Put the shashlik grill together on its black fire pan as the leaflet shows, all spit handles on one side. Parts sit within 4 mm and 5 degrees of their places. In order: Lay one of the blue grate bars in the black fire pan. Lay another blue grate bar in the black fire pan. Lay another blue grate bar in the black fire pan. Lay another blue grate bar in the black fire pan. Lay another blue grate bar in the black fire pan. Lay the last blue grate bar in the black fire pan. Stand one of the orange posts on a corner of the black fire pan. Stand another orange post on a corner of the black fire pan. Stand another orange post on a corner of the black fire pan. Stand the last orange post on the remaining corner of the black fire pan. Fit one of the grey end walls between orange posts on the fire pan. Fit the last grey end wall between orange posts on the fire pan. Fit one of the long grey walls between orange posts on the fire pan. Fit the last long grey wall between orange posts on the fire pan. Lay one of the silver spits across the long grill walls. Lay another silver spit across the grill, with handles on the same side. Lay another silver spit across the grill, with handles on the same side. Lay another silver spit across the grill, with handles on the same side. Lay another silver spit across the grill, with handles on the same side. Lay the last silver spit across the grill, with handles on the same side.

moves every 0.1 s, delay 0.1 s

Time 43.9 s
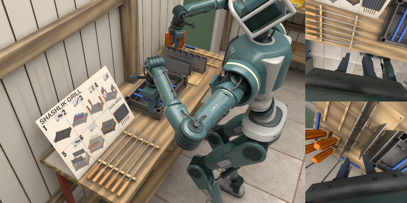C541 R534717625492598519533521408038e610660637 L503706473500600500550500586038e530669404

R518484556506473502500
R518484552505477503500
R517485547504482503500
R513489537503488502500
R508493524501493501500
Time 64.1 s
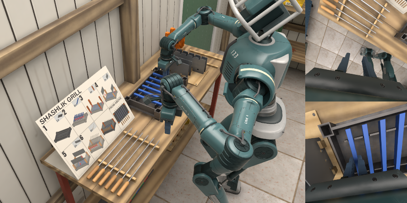C541 R519747577500600500449500414011e572678628 L517706445500600500526500597038e560669386

hold
hold
R500500500500500500536
hold
hold
hold
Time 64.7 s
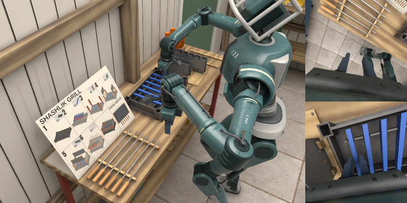C541 R519747577500600500449500414028e572678628 L517706445500600500526500597038e560669386

hold
hold
R500498500
R501486500
R501472501
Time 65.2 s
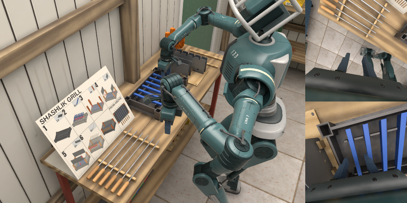C541 R519746577500600500449500414047e572677629 L517706445500600500526500597038e560669386

R501458504
R500450511500498500500
R502456529500489500500
R504468547500479500500
R504481558500472500500
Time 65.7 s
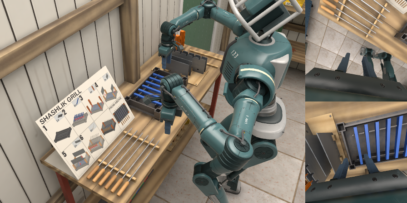C541 R520724586500600500459500409047e580668635 L517706445500600500526500597038e560669386

R504491561500467500500
R504496560500464499500e528499513
R504497557501463499500e525496510
R504496556501463500500
R504495555500463500500
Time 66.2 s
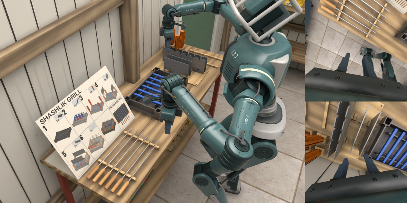C541 R522719618500600500522500402047e595667641 L517706445500600500526500597038e560669386

R503496557500463500500
R504496559500464500500
R504496560500467500500
R504496557500472501500
R503497545501480501500
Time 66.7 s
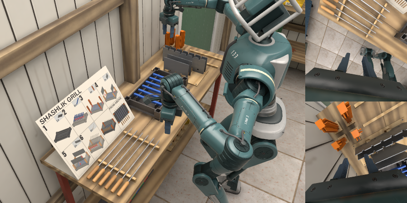C541 R524717651500600499576499435047e599668643 L517706445500600500526500597038e560669386

R502498530501488500500
R500499514501494500500
hold
hold
hold
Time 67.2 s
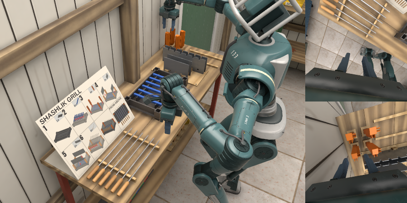C541 R525716662500600500586500448047e598668642 L517706445500600500526500597038e560669386

R499511500500500499495
R498522499
R499526499
R500523499
R500518500
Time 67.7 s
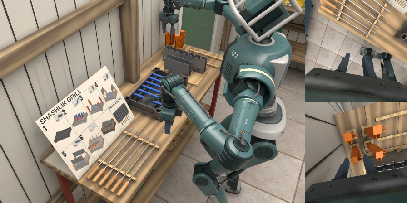C541 R525726661501600500586499448042e597671642 L517706445500600500526500597038e560669386

R499513500
R500507500
hold
hold
hold
R500500500500500500460
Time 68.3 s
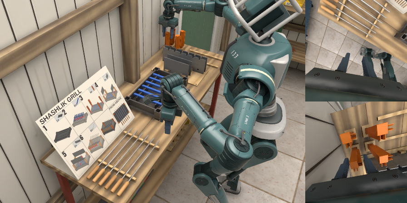C541 R525730661501600500586500448042e597672642 L517706445500600500526500597038e560669386

R500500500500500500460
R500500500500500500460
R500500500500500500467
hold
hold
R500493500
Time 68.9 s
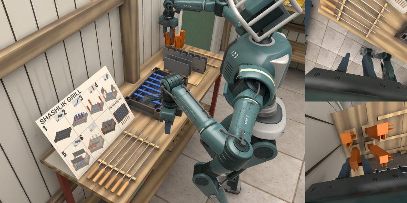C541 R525730661500600500586500448030e597672642 L517706445500600500526500597038e560669386

R500481500
R499465500e501485499
R499451499
R498445494
R496447486
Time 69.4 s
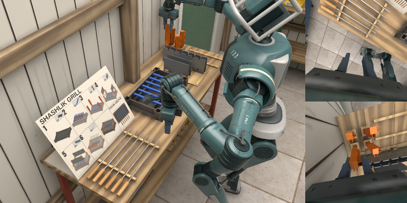C541 R524711661501600500586499448030e596665642 L517706445500600500526500597038e560669386

R492458472
R488473455
R485486444500499500500
R484494440
R484499439
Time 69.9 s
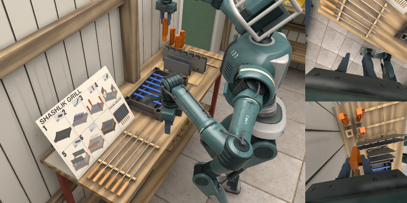C541 R518698636501600500586499449030e590661639 L517706445500600500526500597038e560669386

R483499440500500501500e481495490
R483500440e477494487
R484502440e475496485
R486513448500499500500e477502486
R489526461e483508490
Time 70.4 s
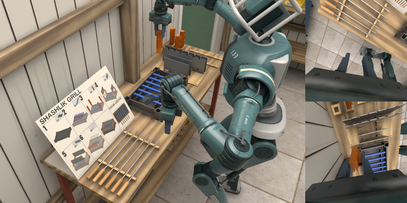C541 R509701604500600500586500449030e578659632 L517706445500600500526500597038e560669386

R494531477
R498527491
R499516498
R500506500
hold
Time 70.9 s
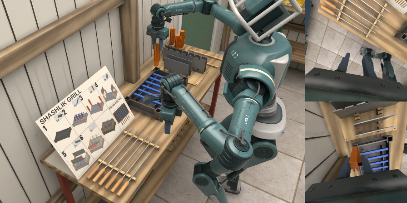C541 R507713598500600500586500450030e575664630 L517706445500600500526500597038e560669386

hold
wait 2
R500504500
R501509500500501500500
R501510499
R500508499
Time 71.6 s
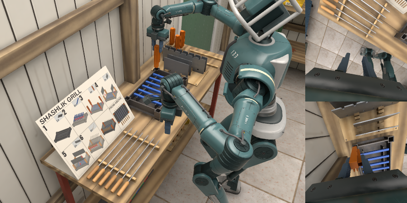C541 R507716598500600500586500449030e575666631 L517706445500600500526500597038e560669386

R500508500
R500509500
R500514500
R500518500
R500515500
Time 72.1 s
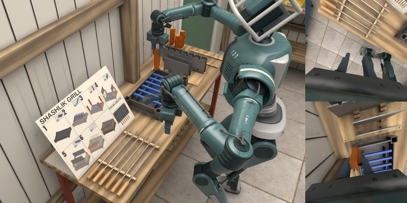C541 R507724598500600500586500449030e575669631 L517706445500600500526500597038e560669386

R500508500
R500503500
hold
hold
R500501500500500500518
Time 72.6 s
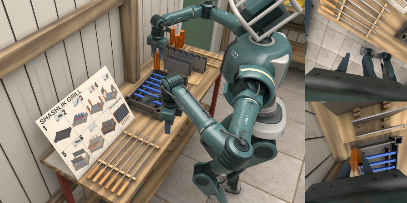C541 R507727598500600500586500449030e575670631 L517706445500600500526500597038e560669386

hold
hold
hold
R501493500
R501480500
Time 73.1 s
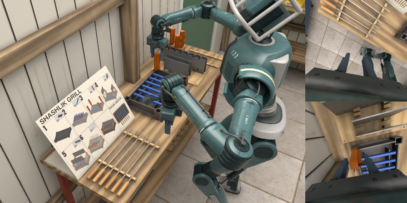C541 R507726598500600500586500449048e575670631 L517706445500600500526500597038e560669386

R503470507
R507466521501500499500
R512473538504500498500
R518487553506500496500
R521497562508500495500
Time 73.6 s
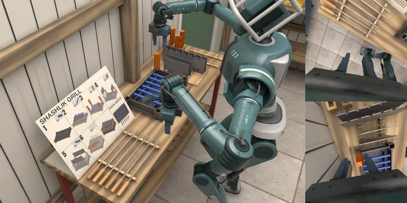C541 R512713613503600505586500449048e582665635 L517706445500600500526500597038e560669386

R521500564509500494500e520494510
R521500563510500494500
R521499563511500494500
R522500564510500494500
R521499564510500494500
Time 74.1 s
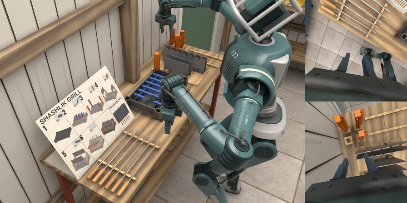C541 R524713649514596523586500449048e592663640 L517706445500600500526500597038e560669386

R520499561509500495500
R519500557508500496500
R516505547506500497500
R509511529503500498500
R504511514
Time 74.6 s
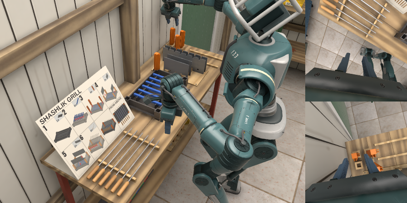C541 R534715676521592534586499449048e596665641 L517706445500600500526500597038e560669386

R501505504501500500500
hold
hold
R499500500
hold
hold
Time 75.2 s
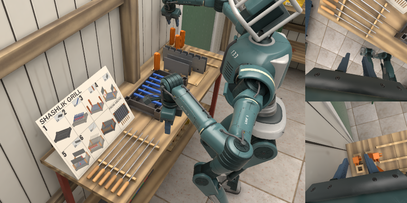C541 R534716677521591535586500449048e596665642 L517706445500600500526500597038e560669386

R500511500500500500494
R501522500
R501526501
R500524500
R499519500
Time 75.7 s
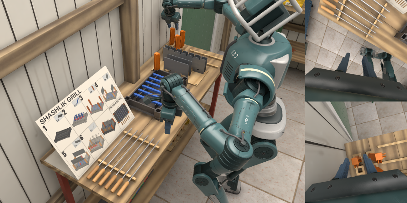C541 R534725677521591535586500449042e596669642 L517706445500600500526500597038e560669386

R500513500
R500507500
hold
hold
hold
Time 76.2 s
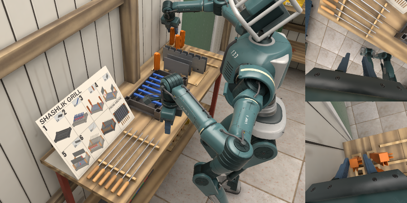C541 R534730677521591535586500449042e595670642 L517706445500600500526500597038e560669386

R500499500500500500460
R500500500500500500460
R500500500500500500460
hold
hold
hold
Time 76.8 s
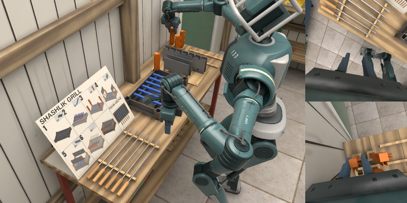C541 R534730677521591535586500449030e595670642 L517706445500600500526500597038e560669386

R500493500
R500480500
R500463500
R500449499e502480499
R499443496e500479498
R498443491e499479496
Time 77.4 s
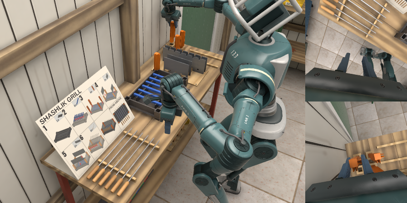C541 R534713677521591535586500449030e596663641 L517706445500600500526500597038e560669386

R497453477501493500500
R493467458501481501500
R491482447500472501500
R491494443500468500500
R490500442500465499500
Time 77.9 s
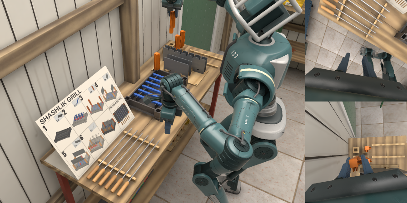C541 R531694658508591540597501478030e600658642 L517706445500600500526500597038e560669386

R490502444500465499500
R490502446500465500500
R490502447499465500500e500498500
R490502445499465500500e495496498
R490502442500464500500e492496497
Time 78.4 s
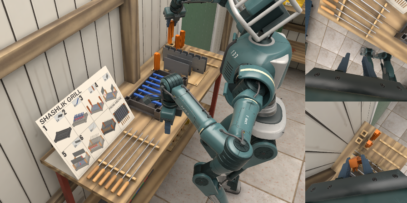C541 R525696628483591537591500542030e600657642 L517706445500600500526500597038e560669386

R488502439500465500500e485497495
R485501437499468500500e476495491
R480502436499474500500e465494485
R474502438500484500500e455491477
R467501442500493500500e449490469
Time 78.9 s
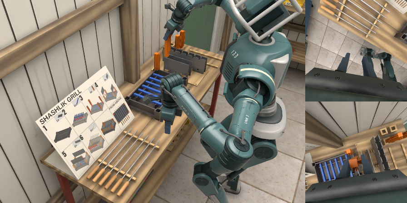C541 R517697594466591521553500585030e584654635 L517706445500600500526500597038e560669386

R462501447e449492463
R459501450e451496458
R457501452e456497455
R456501452e461497451
R456501452
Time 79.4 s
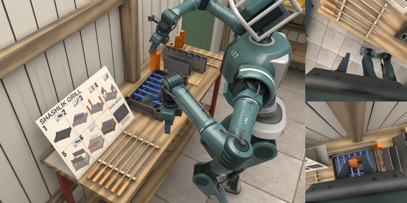C541 R495699566465592520550500586030e558651610 L517706445500600500526500597038e560669386

R456501452
R455502453
R459509457
R466521464
R477527477
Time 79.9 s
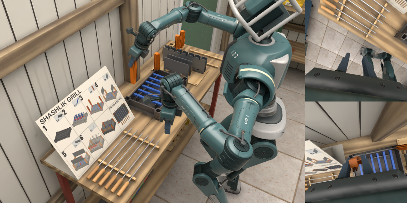C541 R472703540465592520550500586030e545656578 L517706445500600500526500597038e560669386

R489526490
R496517499
R499507502
hold
hold
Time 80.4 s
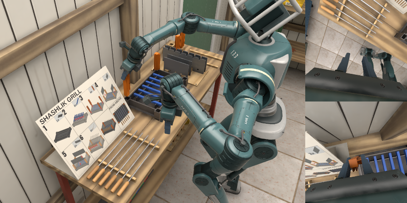C541 R467713535465591520550500586030e544661574 L517706445500600500526500597038e560669386

hold
hold
hold
R500497501
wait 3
R502505499499500500500
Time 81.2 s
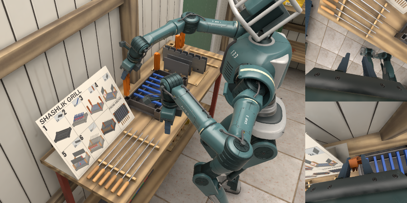C541 R467713536465591520550500586030e544661574 L517706445500600500526500597038e560669386

R503511498
R502512499
R501509499
R501508499
R501509499
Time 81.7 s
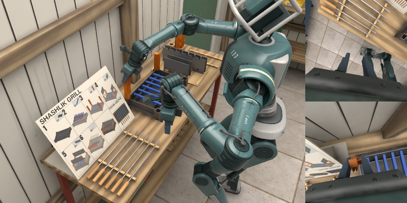C541 R468719536465591520551501586030e543664575 L517706445500600500526500597038e560669386

R501515499
R501519500
R500515500
R500509500
hold
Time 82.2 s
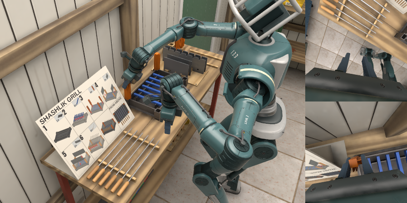C541 R468727536465592520550501586030e543668574 L517706445500600500526500597038e560669386

hold
hold
R500501500500501500518
hold
hold
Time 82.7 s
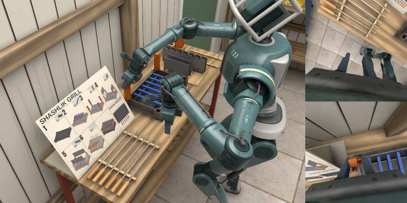C541 R468727535465591520551501586043e543669574 L517706445500600500526500597038e560669386

hold
R500498500
R501488500
R502475502
R510464511500502499500
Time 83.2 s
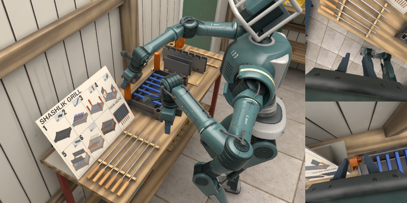C541 R468722536465591520551501586048e543666575 L517706445500600500526500597038e560669386

R519461522499505498500
R531474535498512497500
R540490545497519496500
R544500550496524495500
R545503550495526495500
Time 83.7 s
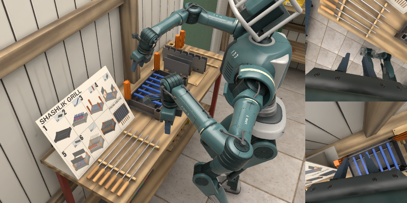C541 R486711555476594524572501569048e550657598 L517706445500600500526500597038e560669386

R546504550495526495500
R546505550494526495500
R544505550494524496500
R541505551495521497500
R538504553496518497500
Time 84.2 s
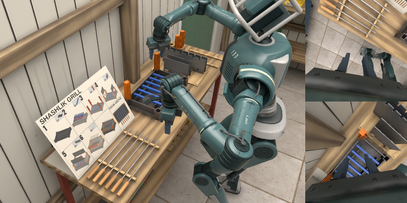C541 R509712583492598520595501531048e568659624 L517706445500600500526500597038e560669386

R535504555496517498500
R530504557496518499500
R527504558495521499500
R525504558494523499500
R523503559493525500500
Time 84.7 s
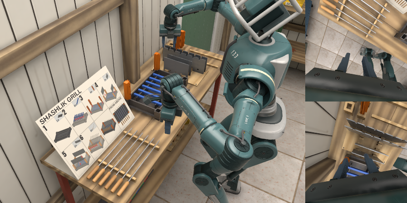C541 R526714614500599512600501494048e593664641 L517706445500600500526500597038e560669386

R522503558493525500500
R521503558494525501500e537504509
R520503556495522501500e532502506
R519502551496517502500
R514502539498511501500
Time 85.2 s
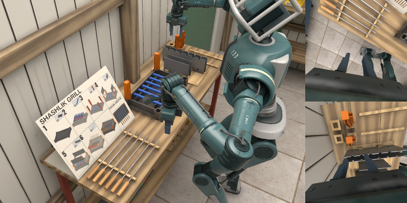C541 R537716645500600500588500453048e612667645 L517706445500600500526500597038e560669386

R509502525499506500500
R504501512500503500500
hold
hold
hold
R500500500
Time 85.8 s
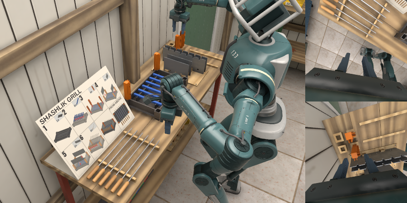C541 R540716652500600499585500447048e614668645 L517706445500600500526500597038e560669386

hold
hold
R500500499
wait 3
R500511502501499500494
R500522502501498500500
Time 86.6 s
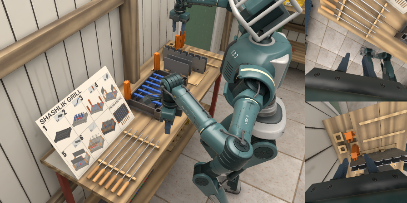C541 R540718652500600500585500448044e614668646 L517706445500600500526500597038e560669386

R500526502
R500524501
R500518500
R500512499
R500506500
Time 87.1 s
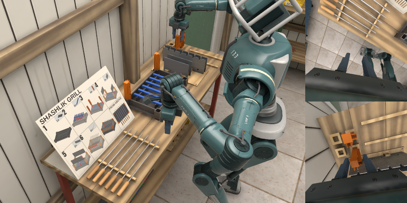C541 R540729653500600500586500449042e615671646 L517706445500600500526500597038e560669386

R500502500
hold
hold
R500500500500500500460
R500500500500500500460
R500500500500500500464
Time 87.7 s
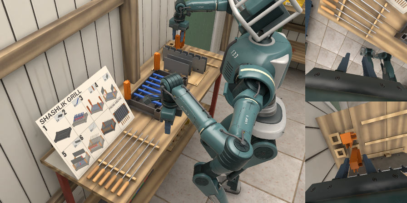C541 R540730653500600500586500449031e615671646 L517706445500600500526500597038e560669386

hold
R500497500
R500486500
R499470500
R499453499
